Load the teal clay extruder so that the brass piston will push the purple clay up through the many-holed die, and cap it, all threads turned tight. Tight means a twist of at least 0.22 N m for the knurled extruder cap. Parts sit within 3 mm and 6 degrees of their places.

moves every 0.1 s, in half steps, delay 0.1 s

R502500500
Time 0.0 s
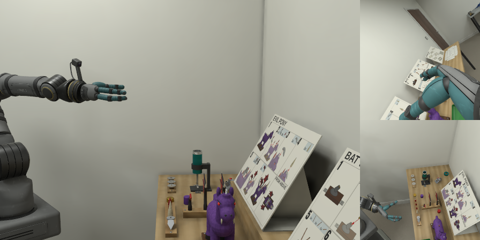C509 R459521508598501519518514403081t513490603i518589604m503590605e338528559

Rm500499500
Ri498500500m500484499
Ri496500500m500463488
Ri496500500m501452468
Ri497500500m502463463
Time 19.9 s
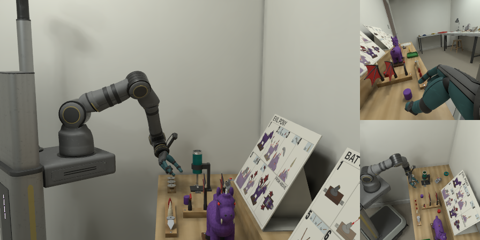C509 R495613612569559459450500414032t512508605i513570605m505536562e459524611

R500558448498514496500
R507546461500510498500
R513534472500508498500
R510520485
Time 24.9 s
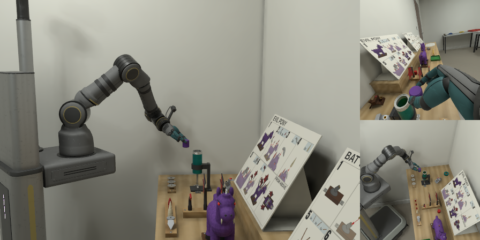C509 R505584638581557487485500401014t513520604i513556606m506538553e448508616

R504500502
hold
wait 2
R522500495
R541502493
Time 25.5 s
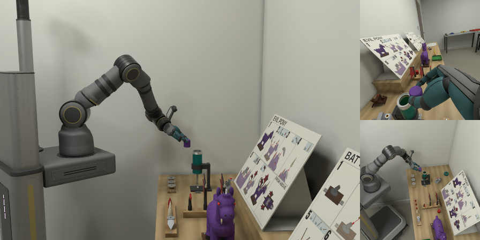C509 R506584639581557488486500401014t513520604i513556606m506538553e449508616

R557504489
R555504489
R543510493
R528514495
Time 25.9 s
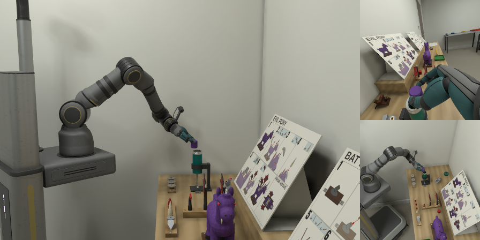C509 R514584637581557488485500401014t513520604i513556606m506538553e450510616

R514516498
R506514499
R502512500
R500510500
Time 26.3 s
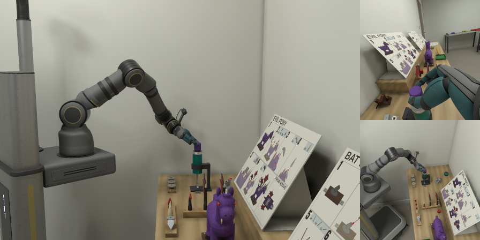C509 R517587637581557488485500401014t513520604i513556606m506538553e452513616

R500508500t502511498
R500508500
R500508500
R500508500e505508495
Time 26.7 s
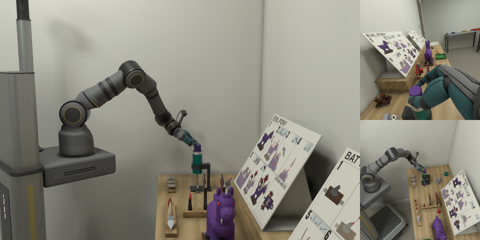C509 R517589637581557488485500401014t514520604i513556606m506538553e453514616

hold
hold
hold
hold
R500504498
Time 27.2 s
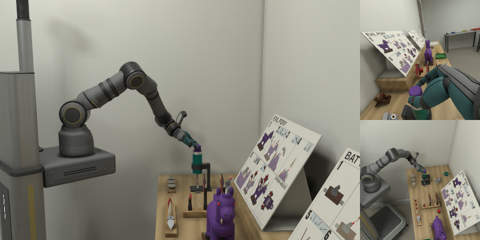C509 R517589637581557488486500401014t514520604i513556606m506538553e453515616

R500508498
R500512500
R500512500
R502510500
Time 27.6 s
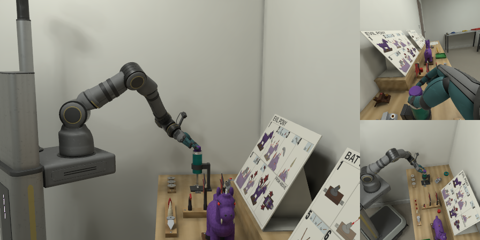C509 R517591637581557488486500401014t514520604i513556606m506538553e454515616

hold
hold
R500500500
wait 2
Rt500506499i500494499
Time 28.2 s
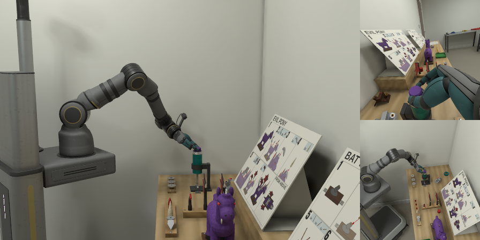C509 R517592637581557488486500401014t514520604i513556606m506538553e454516616

Rt499500500i500499500
Rt500499500i500501500
Rt500498500i500501500
Rt501498500i501502500
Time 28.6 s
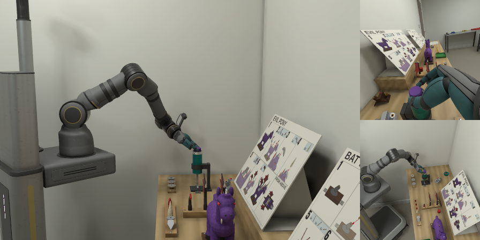C509 R517592637581557488486500401017t513518605i513557606m506538553e454516616

Rt500497500i500503500
Rt500492500i500509500m500499504
Rt499491500i499512500m500499506
Rm500499507
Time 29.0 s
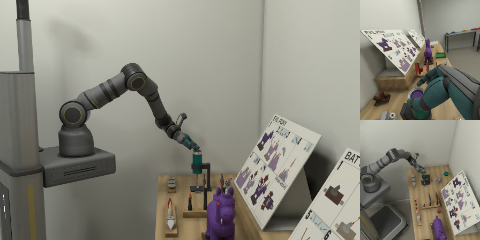C509 R517592637581557488486500401024t513513605i513563606m506537555e454516616

Rm500500505
Rt500499500m500500504
hold
R500494500
R498486500
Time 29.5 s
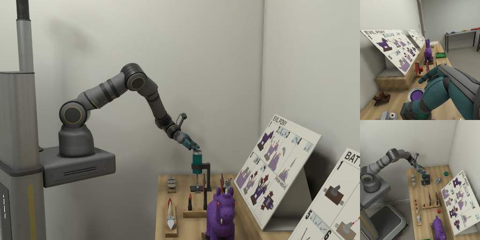C509 R517592637581557488486500401033t513508605i513571606m506536562e454516616

R486478502
R470472504
R457472507
R451476508
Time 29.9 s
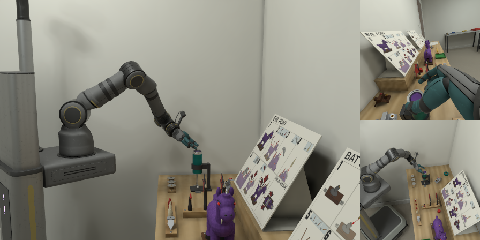C509 R515589637581557488486500401032t513508605i513571606m506536562e453514616

R457486507
R474492503
hold
R498498500
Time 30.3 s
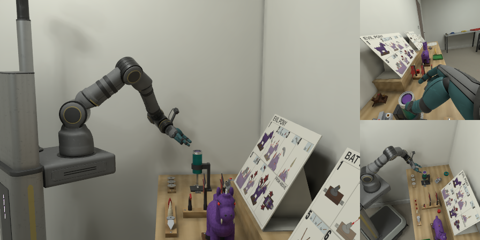C509 R508586638581557488486500401032t513508605i513571606m506536562e450510616

hold
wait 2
R496498498500490502500
R491498495500480504500t500504500i500499500
R493496489501470506500t501511499i501492499m500500498
